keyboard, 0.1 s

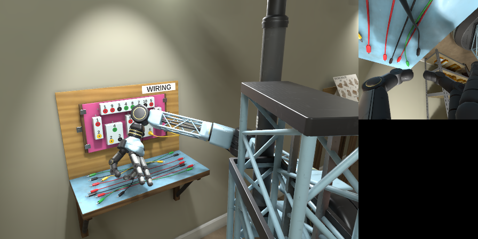R -248 520 893, -28 83 -49, 87 0 -49, 21, tips 0 -23 158, 30 124 157, 0 21 160, -30 125 157. Base. Camera 1342, 0 29 96, 100 1 0

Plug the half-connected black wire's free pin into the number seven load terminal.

> f9 s1 i2 e1 l1 x1
